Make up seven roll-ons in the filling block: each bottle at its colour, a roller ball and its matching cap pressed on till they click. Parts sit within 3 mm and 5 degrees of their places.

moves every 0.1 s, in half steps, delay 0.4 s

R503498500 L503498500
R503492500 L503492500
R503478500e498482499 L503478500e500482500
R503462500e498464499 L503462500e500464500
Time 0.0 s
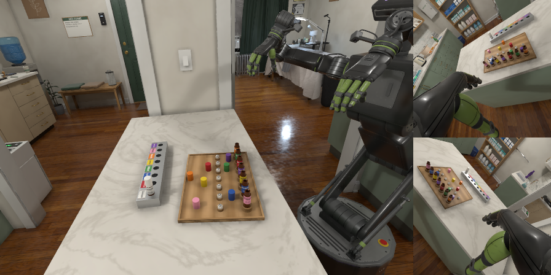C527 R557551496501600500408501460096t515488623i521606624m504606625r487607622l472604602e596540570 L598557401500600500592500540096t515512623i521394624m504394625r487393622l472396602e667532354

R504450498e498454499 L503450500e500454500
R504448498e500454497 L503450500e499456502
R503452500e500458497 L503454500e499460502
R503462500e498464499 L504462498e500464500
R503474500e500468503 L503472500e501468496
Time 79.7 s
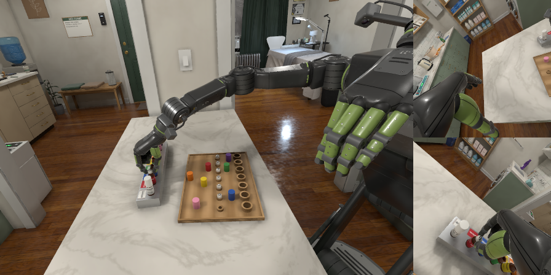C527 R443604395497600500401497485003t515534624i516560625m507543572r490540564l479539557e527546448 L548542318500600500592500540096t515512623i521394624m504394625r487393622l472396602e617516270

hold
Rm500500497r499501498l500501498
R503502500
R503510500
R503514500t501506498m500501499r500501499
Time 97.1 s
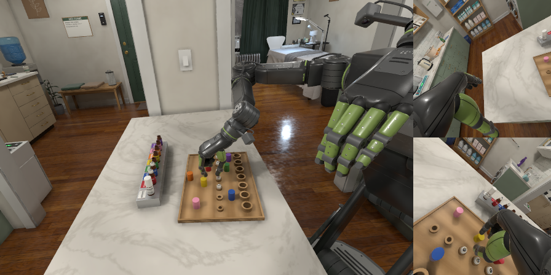C527 R496609391496600500401496490012t515527624i515567625m507543574r490541565l479540559e533546469 L548542318500600500592500540096t515512623i521394624m504394625r487393622l472396602e617516270

hold
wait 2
R499498502
hold
hold
R503516500
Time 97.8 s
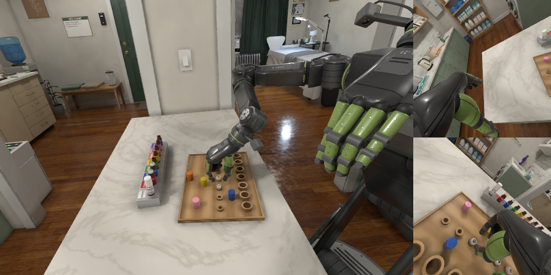C527 R500612390497600500401497490012t515527624i515567625m507543574r490540566l479539559e532548468 L548542318500600500592500540096t515512623i521394624m504394625r487393622l472396602e617516270

R503534500
R502536501
R502528501
R503516500
hold
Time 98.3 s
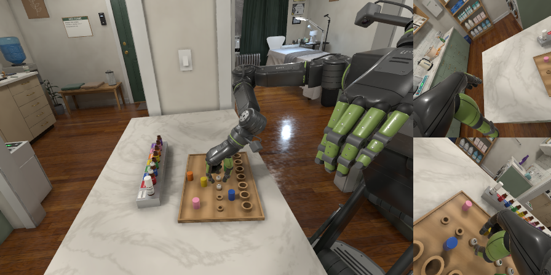C527 R500615390497600500401497490012t515527624i515567625m507543574r490540566l479539559e532549468 L548542318500600500592500540096t515512623i521394624m504394625r487393622l472396602e617516270

hold
hold
R502496501t500505500i500495500
R502492501
Rt500505500i500495500
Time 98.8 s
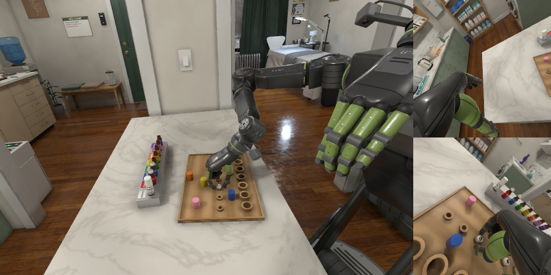C527 R500620390497600500401497490012t515528624i515567625m507543574r490540566l479539559e532552467 L548542318500600500592500540096t515512623i521394624m504394625r487393622l472396602e617516270

Rt500499500i500495500
Rt501504499i501496499r500500499
Rm500500497r500500497l500500498
R503498500t501506499i501496499
R503494500m500500497r500500497l500500497
R500478500m500500497r500501498
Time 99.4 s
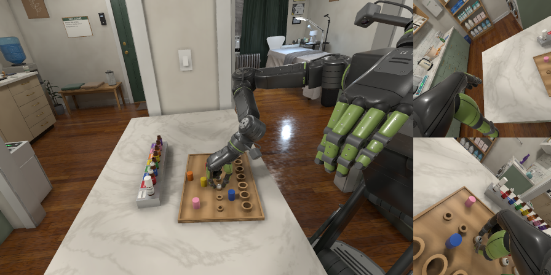C527 R500619390497600500401497490007t515530625i515561626m507543574r490540566l479539559e532551467 L548542318500600500592500540096t515512623i521394624m504394625r487393622l472396602e617516270

R492462504t500504499i500496499r500501498l500501498
R469450516i500495499
R444448526t500505499m500500499
R426456535m500501499r500501499
R418462539i501495498
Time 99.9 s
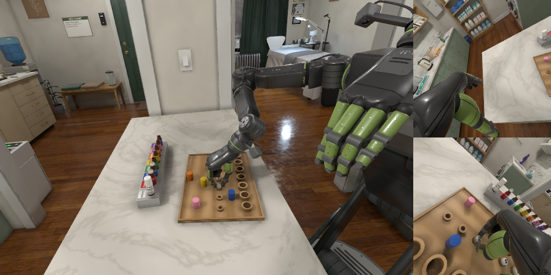C527 R499616390497600500401497490003t515533624i516560626m507543570r490540562l479539556e532550468 L548542318500600500592500540096t515512623i521394624m504394625r487393622l472396602e617516270

R414466540m500500499l501500499
R414470540t501506498i501494498m500500499r499500499
R414474540t501507498m500500498r499500498l500500499
R413476539t501508498i501493498l500500499
R411476541m500500498r500501498l500501498e488488480
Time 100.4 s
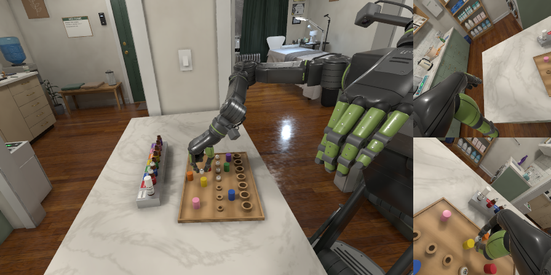C527 R483606397497600500401497490003t515533624i516559626m507544568r490542560l478540555e534545472 L548542318500600500592500540096t515512623i521394624m504394625r487393622l472396602e617516270

R414478540t501507498
R421484536
R432490532
R452500523
R471506513
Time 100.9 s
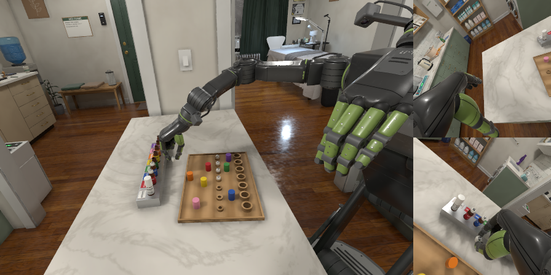C527 R458599409497600500401497490003t515534624i516559625m507544566r490542559l478541553e533542471 L548542318500600500592500540096t515512623i521394624m504394625r487393622l472396602e617516270

R488504505
hold
hold
hold
hold
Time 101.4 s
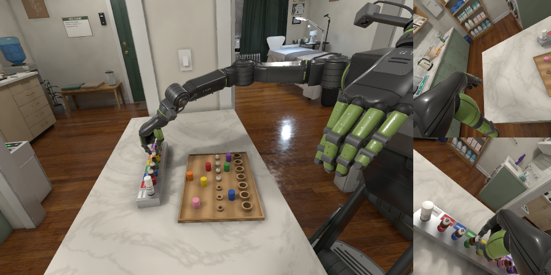C527 R441599417497600500401497490003t515534624i516559625m507544565r490542558l478541552e530543463 L548542318500600500592500540096t515512623i521394624m504394625r487393622l472396602e617516270

R504498498
hold
hold
hold
R504502501
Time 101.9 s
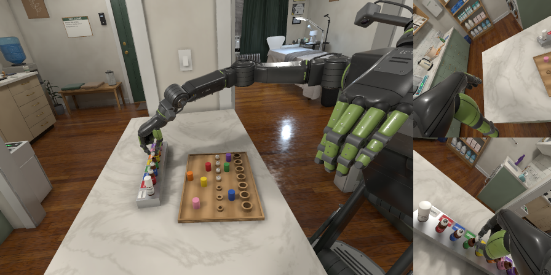C527 R441599417497600500401497490003t515534624i516559625m507544565r490542558l478541552e530543463 L548542318500600500592500540096t515512623i521394624m504394625r487393622l472396602e617516270

R504508501
R504516501
R503520500
R503512500
R503502500
hold
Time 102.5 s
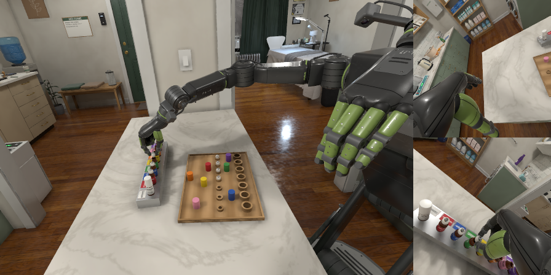C527 R441600417497600500401496490003t515534624i516559625m507544565r490542558l478541552e530544463 L548542318500600500592500540096t515512623i521394624m504394625r487393622l472396602e617516270

hold
Rt500504499i500497499
Rt500499500i500499500
Rt500498500i500502500
Rt500496500i500504500
Rt500496500i499505500
Rm500500501r500500501l500500501
R504496498m500501503r500499504
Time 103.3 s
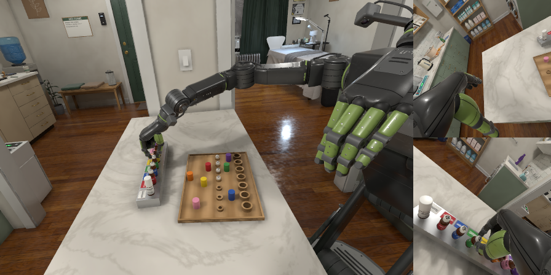C527 R441603417497600500401497490004t515533624i516560625m507544565r490542558l478541552e530545463 L548542318500600500592500540096t515512623i521394624m504394625r487393622l472396602e617516270

Ri500501500m500500504r500499504l501497503
R503488500m499500504r500500504l501498504
R503474500m499501503r500500503l500499502
R496468499501500493500m500500502l500500502
R484476497504500480500m500500502r500500502l500500502
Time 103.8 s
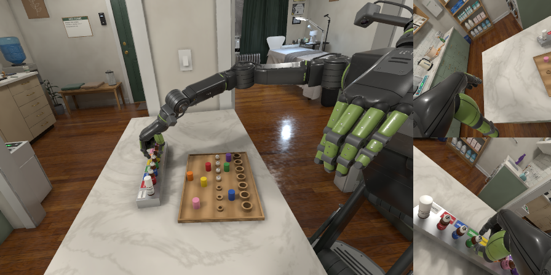C527 R442603417497600500401497490011t515528624i515565626m507544566r490542559l478541553e530545463 L548542318500600500592500540096t515512623i521394624m504394625r487393622l472396602e617516270

R479486491502500476500m500500502r500500502
R481494489502498486500m500500502l500500502
R484500494501500496500m500500502r500499501
R493506499
R502510501m500499501
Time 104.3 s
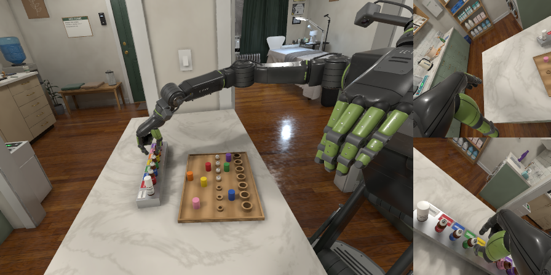C527 R440598417504600501401504490012t515528624i515566626m506544571r490541564l478539557e529543457 L548541318500600500592500540096t515512623i521394624m504394625r487393622l472396602e617516270

R505514504
R505516504
R505524504
R503528503t501500500
hold
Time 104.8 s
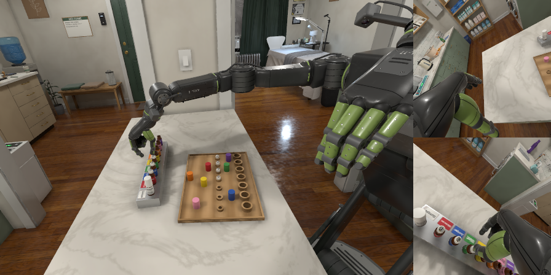C527 R436600415511599501401511490012t514528624i515566626m506544574r490541566l478539559e526544445 L548542318500600500592500540096t515512623i521394624m504394625r487393622l472396602e617516270

hold
R502520504
hold
R502514504
R502494504t502501501
